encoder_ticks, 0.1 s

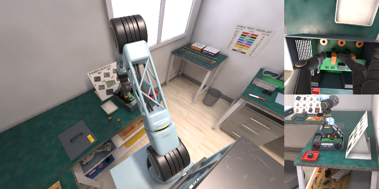R joints 6 38 -4 109 5 34 -27, 677 -100 79, -2 1 -100, 97 23 -1, 31, tips 0 -28 176, 30 122 159, 0 26 178, -30 121 160. Torso joints 479. Camera 6 159 861, 58 -38 -73, -55 -84 0
2117,2480,1999,3286,2110,2440,1736,31,0,-28,176,30,122,159,0,26,178,-30,121,160,479

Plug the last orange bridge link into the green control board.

2174,2476,2045,3285,2154,2423,1692,31,0,-28,176,30,144,135,0,26,178,-30,137,143,479
